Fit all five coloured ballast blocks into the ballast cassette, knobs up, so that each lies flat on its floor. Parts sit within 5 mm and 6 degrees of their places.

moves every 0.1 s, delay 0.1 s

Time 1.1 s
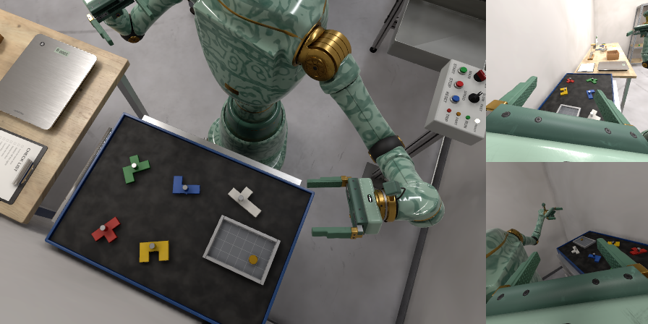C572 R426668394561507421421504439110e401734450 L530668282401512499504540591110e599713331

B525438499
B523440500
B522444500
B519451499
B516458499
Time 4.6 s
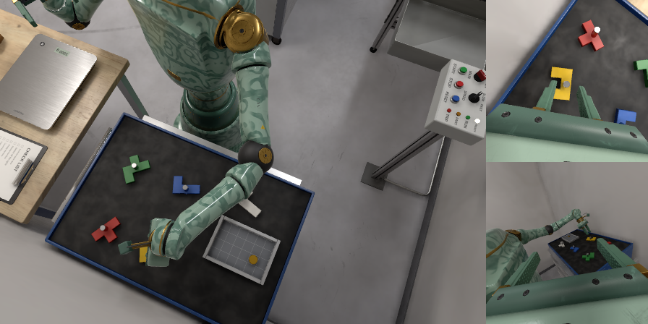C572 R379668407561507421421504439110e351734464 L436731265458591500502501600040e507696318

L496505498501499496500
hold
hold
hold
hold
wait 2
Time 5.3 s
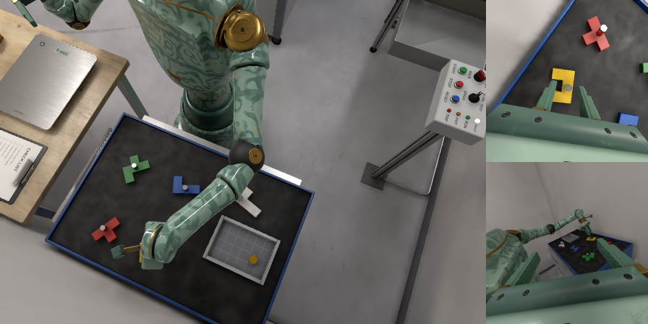C572 R379668407561507421421504439110e351734464 L434733264463593501501500600040e501694318

L499499501
hold
hold
hold
L502506503
L503513505
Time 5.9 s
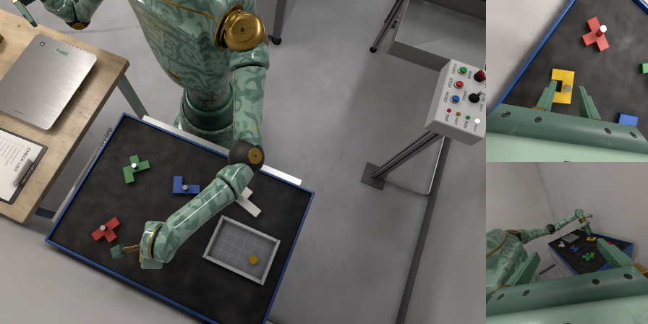C572 R379668407561507421421504439110e351734464 L434733264462593500501500600040e501694318

L503518504
L501519502
L501517501
L500513501
hold
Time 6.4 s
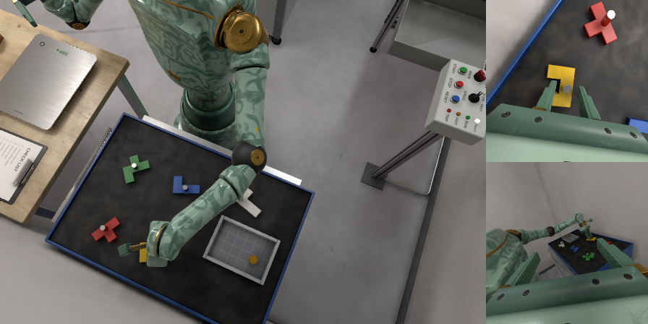C572 R379668407561507421421504439110e351734464 L434742265463593501501500600040e503699319

L500501501
hold
hold
L501500500500500500460
hold
hold
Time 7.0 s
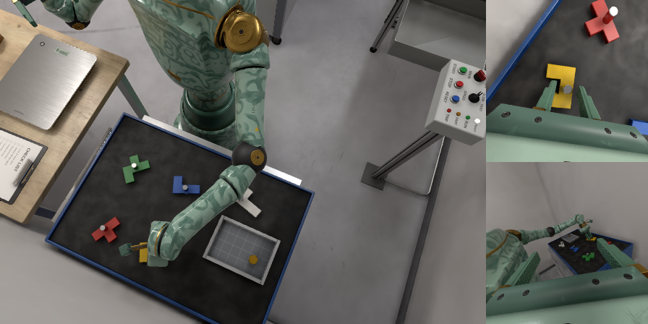C572 R379668407561507421421504439110e351734464 L434743266463593500501500600040e503700319

hold
hold
hold
L500497500
L500489500
L501478500500498500500e501494499
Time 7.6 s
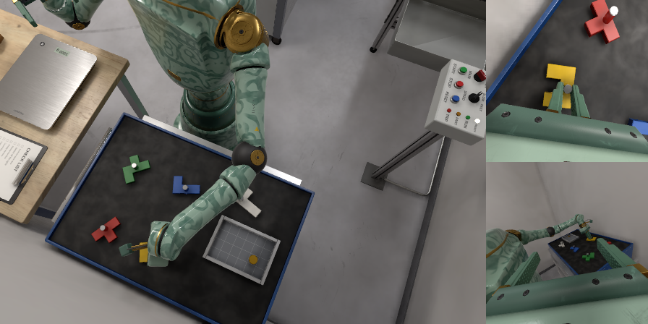C572 R379668407561507421421504439110e351734464 L435743266463593501501500600015e503700319

L506466499499492500500
L512459498499484500500
L518465496500477500500
L521476494500472501500
L522486494500469501500
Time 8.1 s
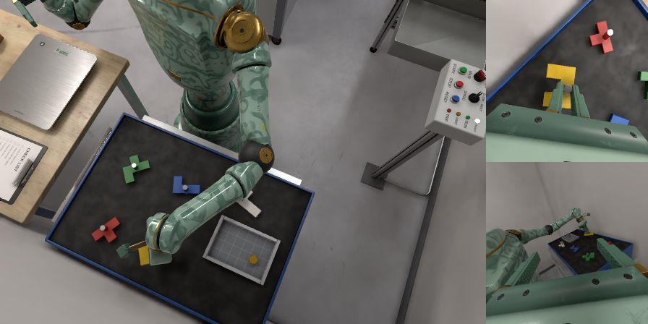C572 R379668407561507421421504439110e351734464 L439728264464593492479500598015e508695318

L522491495500469500500
L522495495501470500500e518495502
L523497495500469500500e519491502
L523498495500469500500e518489502
L523498496500470500500e515488501
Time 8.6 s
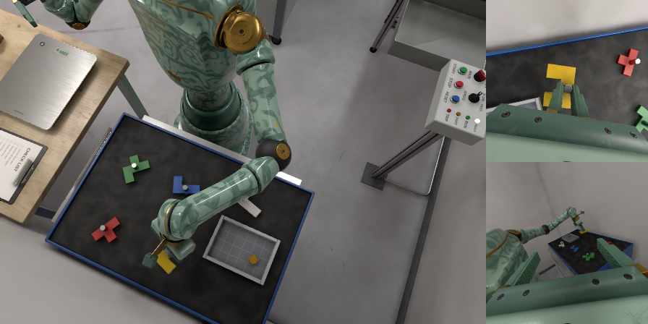C572 R379668407561507421421504439110e351734464 L450724261472593475433500574015e519694320

L524499496500470500500e512489501
L524499496500469500500e511486501
L524498496500469500500e508485500
L524498496500469500500e504486499
L523498497500469500500e503485499
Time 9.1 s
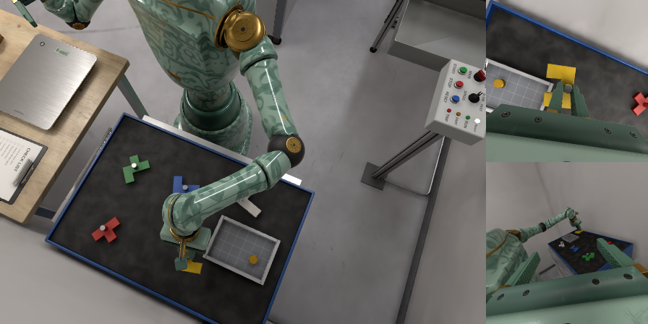C572 R379668407561507421421504439110e351734464 L463724259491593463403500524015e525687320

L524499498500469500500e502485499
L524499498500469500500e500486499
L524499498500469500500e499486499
L523500498500470500500e498487499
L523501498500469500500e497487499
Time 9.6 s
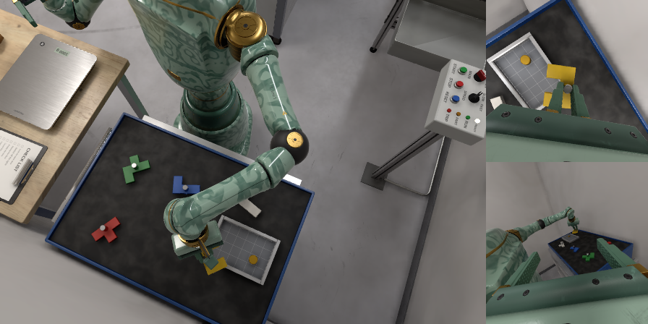C572 R379668407561507421421504439110e351734464 L476724257512593464406500467015e526680320

L523504499500469500500e495490498
L522508499500471500500e493494497
L519514500500475499500e494499498
L515518500500480499500e495504499
L509519500500487500500
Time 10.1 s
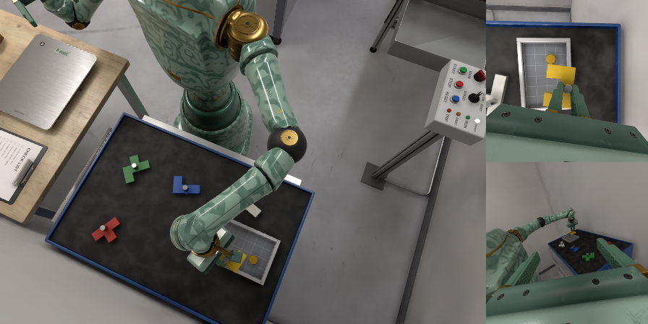C572 R379668407561507421421504439110e351734464 L488727256529593477438499421015e524676319

L504516500500493500500
L501508501
hold
L500498501
hold
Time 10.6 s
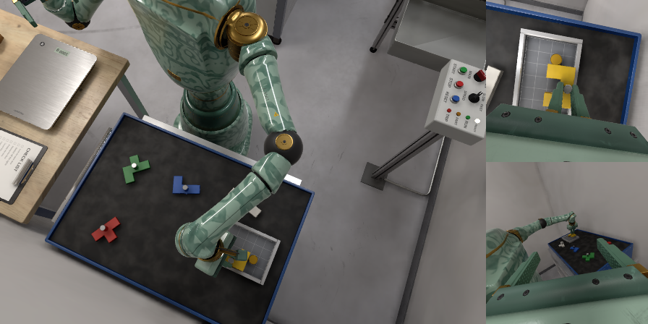C572 R379668407561507421421504439110e351734464 L492736256533593482453500412015e522679319

hold
L500500501
L500503501
L500504501499501500500
L500504501
L500504501
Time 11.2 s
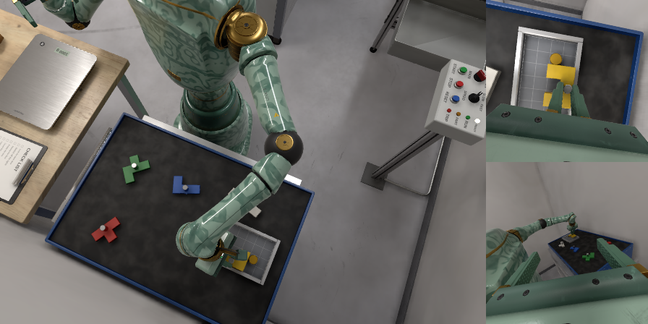C572 R379668407561507421421504439110e351734464 L492737255533593481452499412015e523680319

L500504500
L500503500
L500503501
L500504501
L500503501
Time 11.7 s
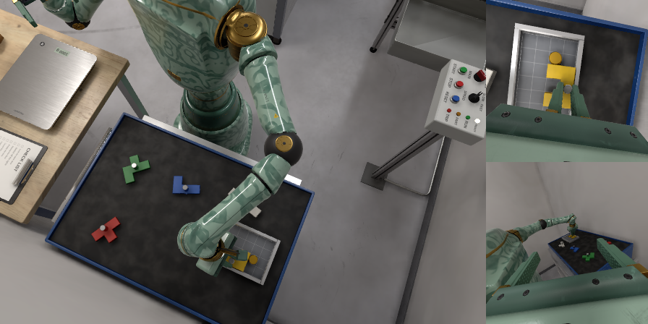C572 R379668407561507421421504439110e351734464 L492741255533592481452499412015e523681319

hold
hold
L500500501500500500510
L500499501
hold
hold
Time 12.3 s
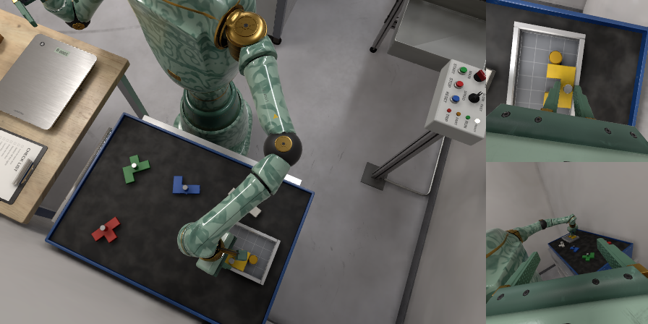C572 R379668407561507421421504439110e351734464 L492741256533592481452499412025e522682319

hold
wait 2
L500489500
L498478502
L488473513500502500500
L477474524500504500515
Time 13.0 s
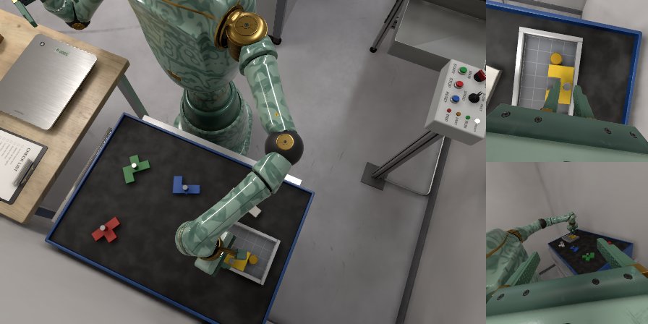C572 R379668407561507421421504439110e351734464 L491737256533593481452499412025e523680319

L467482532501505500500
L462491536501506500500
L460497538501506501500e489493497
L460499539501506501500e484492496
L461500539502506501500
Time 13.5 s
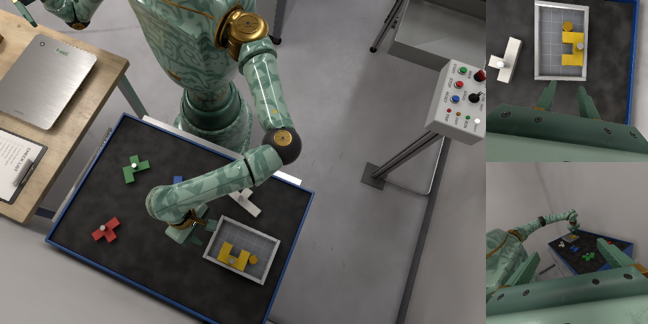C572 R379668407561507421421504439110e351734464 L471729274530593478443499418040e521675318

L460500539502506501500
L459501539501506501500
L459501539501506500500e472495497
L460500539502506500500e469492498
L460500538502506501500
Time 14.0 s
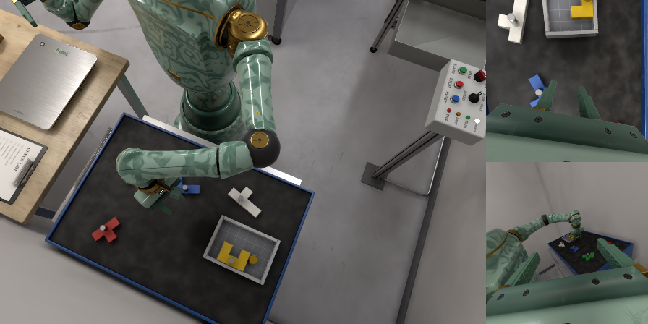C572 R379668407561507421421504439110e351734464 L449729294526593476434499425040e508673316

L461500538501506501500
L461500538501506501500
L461501537501506501500
L461503537501506501500
L466506533501505501500
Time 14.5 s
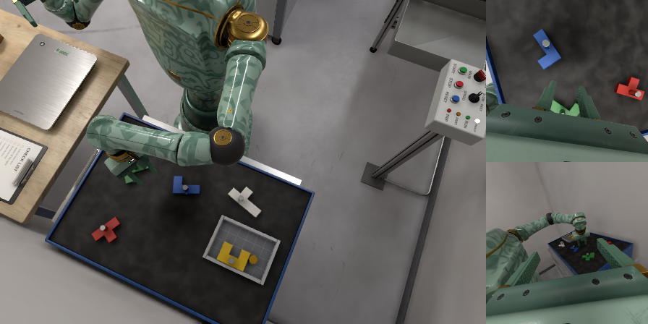C572 R379668407561507421421504439110e351734464 L427729315522594474426500433040e489672317

L473509527501504501500
L482512517501503501500e480503506
L490513510501502500500
L496508504
hold
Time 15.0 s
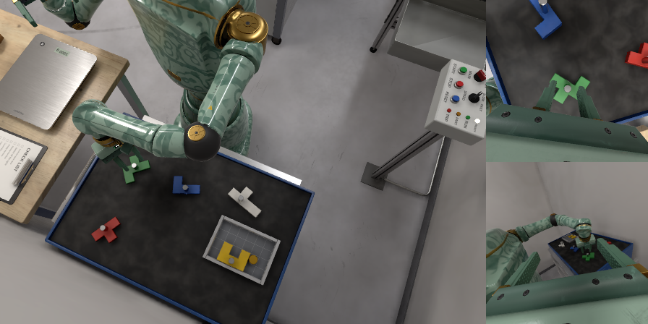C572 R379668407561507421421504439110e351734464 L416734325521594474422500437040e474674320

hold
hold
hold
hold
L498509501
L496517501
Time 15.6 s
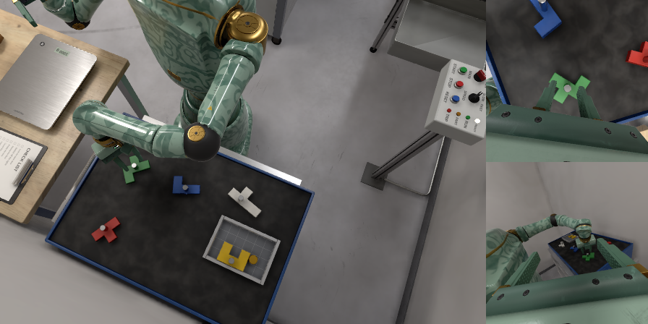C572 R379668407561507421421504439110e351734464 L416735325521595475422500438040e474675320

L497518500
L499515500
L501509500
hold
hold
